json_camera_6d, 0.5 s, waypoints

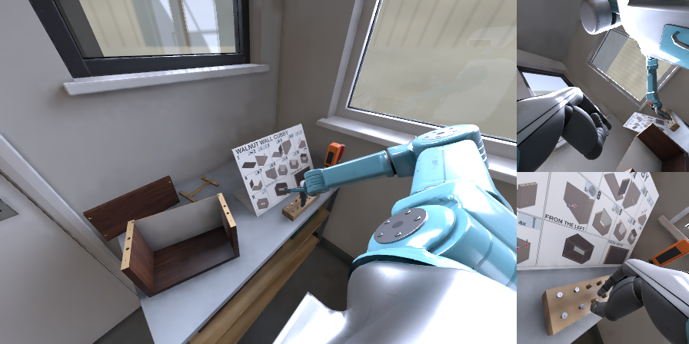R 187 125 730, 0 81 59, 21 -58 79, 7, tips 15 31 125, 15 62 125, 6 44 74. L -314 237 180, 39 -4 92, -36 91 20, 0, tips 21 -44 80, 17 -48 124, 6 -44 74. Base. Head -44 37. Camera 1370, 0 -80 -60
{"right": {"position": [0.187, 0.125, 0.730], "rotation": [-0.977, -0.126, 0.171, 0.212, -0.579, 0.787], "gripper": 0.007, "thumb": [0.015, 0.031, 0.125], "index": [0.015, 0.062, 0.125], "middle": [0.006, 0.044, 0.074]}, "left": {"position": [-0.314, 0.237, 0.180], "rotation": [0.848, 0.404, -0.342, -0.356, 0.914, 0.196], "gripper": 0.000, "thumb": [0.021, -0.044, 0.080], "index": [0.017, -0.048, 0.124], "middle": [0.006, -0.044, 0.074]}, "base": [0.000, 0.000, 0.000], "head": [-0.773, 0.637]}

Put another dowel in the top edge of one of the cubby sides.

{"right": {"position": [0.187, 0.133, 0.735], "rotation": [-0.977, -0.127, 0.171, 0.213, -0.580, 0.787], "gripper": 0.007, "thumb": [0.015, 0.031, 0.125], "index": [0.015, 0.062, 0.125], "middle": [0.006, 0.044, 0.074]}, "left": {"position": [-0.314, 0.237, 0.180], "rotation": [0.848, 0.405, -0.342, -0.357, 0.913, 0.196], "gripper": 0.000, "thumb": [0.021, -0.044, 0.080], "index": [0.017, -0.048, 0.124], "middle": [0.006, -0.044, 0.074]}, "base": [0.000, 0.000, 0.000], "head": [-0.771, 0.638]}
